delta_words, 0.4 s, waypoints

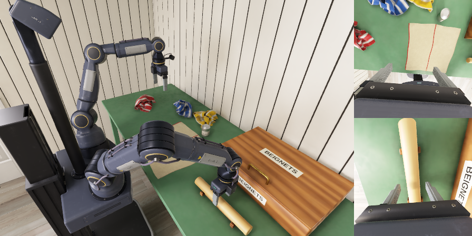R 185 725 496, 0 100 0, 81 0 58, 67. L -100 446 1035, 0 100 0, 53 0 -85, 110. Base. Camera 794, 0 55 84, 100 1 0

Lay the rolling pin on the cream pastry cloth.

R right 1 down 31 tipaway 0 L right 0 B500500500
